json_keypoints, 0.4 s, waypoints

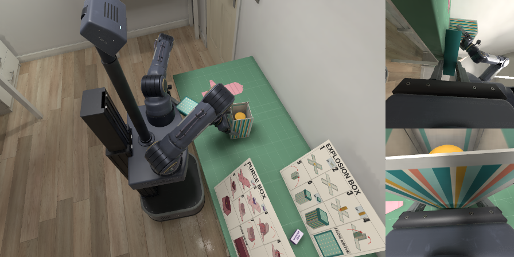R 448 25 61, 73 0 -68, -1 -100 0, 105. L 160 270 17, 66 -75 0, 0 -1 100, 31. Base. Camera 172 -635 1154, 4 53 -85, 98 -17 -6
{"right": {"points": [360.7, 25.6, 143.1, 448.7, 87.7, 61.2, 447.7, -37.4, 60.8]}, "left": {"points": [80.8, 360.7, 17.6, 159.7, 270.2, 42.8, 159.8, 270.5, -8.6]}, "base": [0.0, 0.0, 0.000]}

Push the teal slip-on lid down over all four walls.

{"right": {"points": [361.1, 26.0, 142.5, 449.1, 86.8, 60.5, 448.1, -35.8, 60.1]}, "left": {"points": [94.0, 357.8, 51.8, 171.7, 266.2, 75.6, 171.7, 266.5, 27.2]}, "base": [0.1, 0.0, 0.000]}
